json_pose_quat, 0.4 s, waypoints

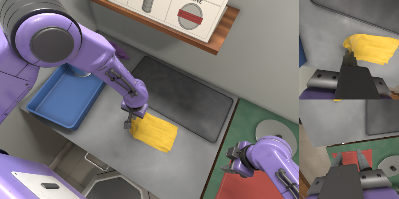R 455 -288 152, -1 8 -100, 100 9 0, 46. L 432 104 89, -1 5 -100, 15 -99 -5, 2. Base. Camera 219 -79 798, 40 22 -89, 55 -84 4
{"right": {"position": [0.455, -0.288, 0.152], "rotation": [0.031, -0.673, -0.738, -0.029], "gripper": 0.046}, "left": {"position": [0.432, 0.104, 0.089], "rotation": [0.027, -0.997, -0.075, 0.003], "gripper": 0.002}, "base": [0.000, 0.000, 0.000]}

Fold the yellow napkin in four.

{"left": {"position": [0.434, 0.092, 0.096], "rotation": [0.040, -0.996, -0.074, 0.007], "gripper": 0.000}}
